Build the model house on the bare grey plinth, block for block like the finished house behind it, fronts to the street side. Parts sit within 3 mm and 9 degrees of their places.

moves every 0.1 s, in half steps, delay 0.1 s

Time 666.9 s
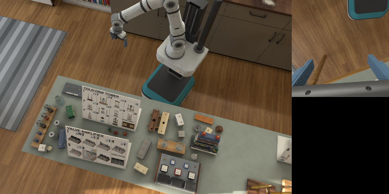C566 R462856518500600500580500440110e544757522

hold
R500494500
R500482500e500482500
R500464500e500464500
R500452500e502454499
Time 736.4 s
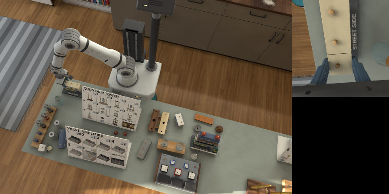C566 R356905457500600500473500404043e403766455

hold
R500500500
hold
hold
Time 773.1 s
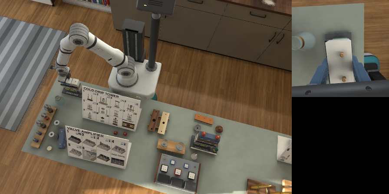C566 R361891455486599504526500597043e417754453

R503512497
R503516497
R503518497
hold
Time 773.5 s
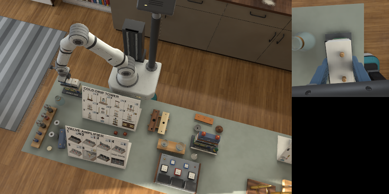C566 R361891455486599504526499597043e416754453

hold
R503510497
R503504497
R505502497
R507504496
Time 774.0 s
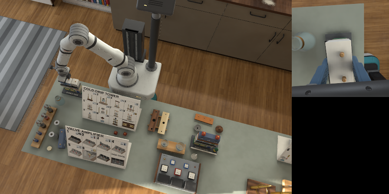C566 R361891455486599504526499597043e417754453

R506504499
R504504501
R502506500
R500506498
R501506496
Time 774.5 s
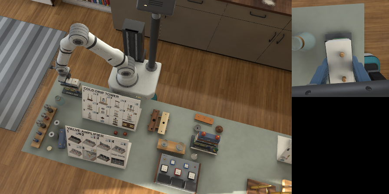C566 R361891455486599504526500597043e417754453

R503508495
R503512497
R503516497
hold
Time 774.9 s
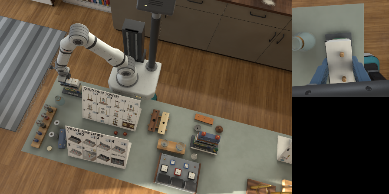C566 R361891455486599504526499597043e417754453

R503518497
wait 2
R500504500
R496492499
R491474498
